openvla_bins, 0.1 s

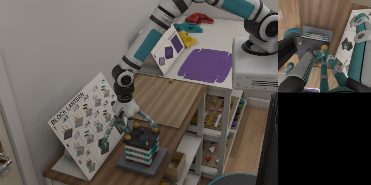R -47 150 1428, 5 84 54, -38 -48 79, 0, tips 0 -7 146, 105 -34 135, 6 4 150, -7 5 148, -105 -34 136. Base. Camera 1074, -5 -84 -54

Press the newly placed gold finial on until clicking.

133 116 139 128 128 128 0 128 124 129 130 127 127 130 131 130 126 131 129 127 128 127 128 128 128
